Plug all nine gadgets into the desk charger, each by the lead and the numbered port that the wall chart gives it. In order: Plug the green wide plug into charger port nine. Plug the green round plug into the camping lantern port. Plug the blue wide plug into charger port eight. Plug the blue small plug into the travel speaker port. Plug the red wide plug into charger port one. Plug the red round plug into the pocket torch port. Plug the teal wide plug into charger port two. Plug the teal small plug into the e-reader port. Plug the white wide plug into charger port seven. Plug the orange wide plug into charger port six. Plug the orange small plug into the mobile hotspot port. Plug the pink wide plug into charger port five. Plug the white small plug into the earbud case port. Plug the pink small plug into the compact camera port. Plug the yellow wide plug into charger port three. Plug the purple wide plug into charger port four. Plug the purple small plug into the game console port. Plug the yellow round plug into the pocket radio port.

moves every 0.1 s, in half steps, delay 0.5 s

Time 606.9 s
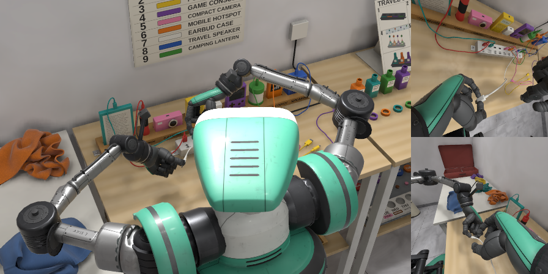C541 R496768559488579440402500520012t515528624i515566625m507543574r490540566l479539560e602742552 L488791551594531487516425435002t518466606i520443608m507455563r490458556l478458551e405757465

hold
hold
hold
L500500500
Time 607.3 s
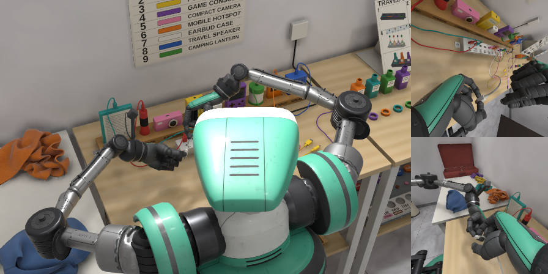C541 R494771559488579439402500520012t515528624i515566625m507543574r490540566l479539560e601744553 L490786555598503481489425435002t518466606i520443608m507455563r490458556l478458551e408766467

hold
R494502497500502500500
R489504494503504500500
R482510492503504500500
R478514491503506500500
R478522494503508500500
R482524498e496500501
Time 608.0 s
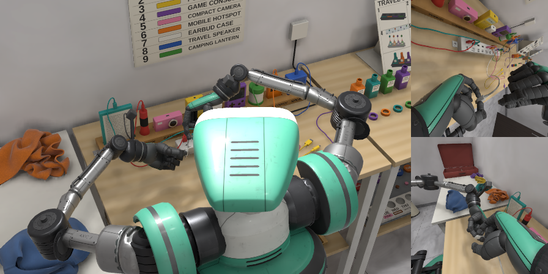C541 R494772559488579440402500520012t515528624i515566625m507543574r490540566l479539560e601744553 L490786556598500480487426435002t518466606i520443608m507455563r490458556l478458551e409768468

R490528504501504501500e494502503
R497526506
R500526503
R500518500
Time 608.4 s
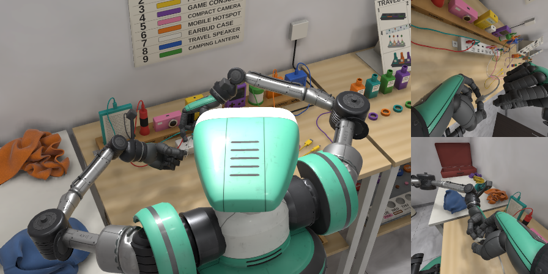C541 R491774558486580441403500522012t515528624i515566625m507543574r490540566l479539560e600744553 L490786556598500480487426435002t518466606i520443608m507455563r490458556l478458551e409768468

R500514497
R499508496
Rm499500501
R500502497
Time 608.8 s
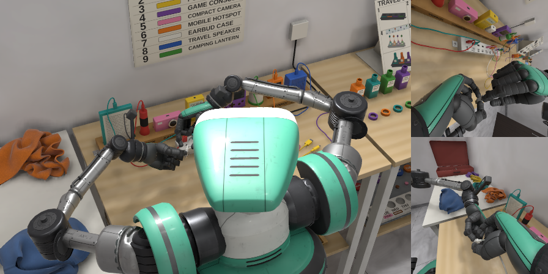C541 R488779558484580442403499526012t515528624i515566625m507543574r490540566l479539560e599745553 L490786556598500480487425435002t518466606i520443608m507455563r490458556l478458551e409768468

hold
Rm500501502 Lt502492497i501509494r499499500
R500500500
hold
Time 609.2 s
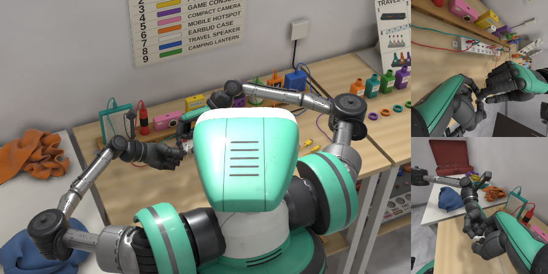C541 R488782558484580443403499526012t515528624i515566625m507543573r490540566l479539560e599746553 L490786556598500480487426435002t518466606i520443608m507455563r490458556l478458551e409768468

hold
hold
hold
hold
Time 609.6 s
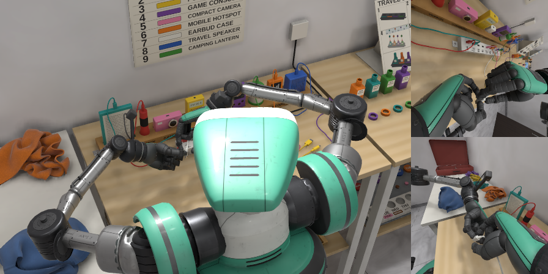C541 R488783558484580443403499526011t515528624i515565625m506543574r490540566l479539560e599746553 L490786556598500480487426435002t518466606i519443608m507455563r490458556l478458551e409768468

hold
hold
R500500497501500499500
R497500497507496496500t500505500i500495500m500499500
